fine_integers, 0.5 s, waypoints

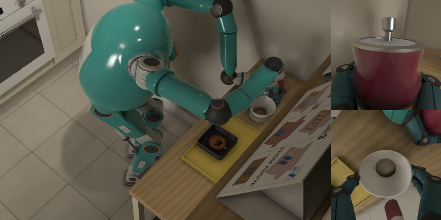R 539 -232 60, 0 0 -100, 96 26 0, 101, tips 0 -62 146, 12 55 147, -12 56 147. L 646 -94 38, 99 -9 -5, -9 -100 -1, 50, tips 0 38 144, 12 -29 145, -12 -29 145. Base. Camera 153 -1380 1516, 0 61 -80, 100 3 2
53900,-23205,5995,19066,24965,52,10115,0,-6243,14604,1152,5537,14698,-1151,5627,14700,64643,-9398,3832,22397,-1017,21211,5003,0,3817,14386,1151,-2879,14484,-1152,-2914,14492,0,0,0

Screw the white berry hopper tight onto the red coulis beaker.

53923,-23085,8972,18300,25539,35,8189,0,-3201,14658,1152,3370,14619,-1152,3383,14615,64654,-9393,3825,22424,-1018,21182,3538,0,1634,13928,1152,-1450,14235,-1151,-1343,14121,-14,-2,0
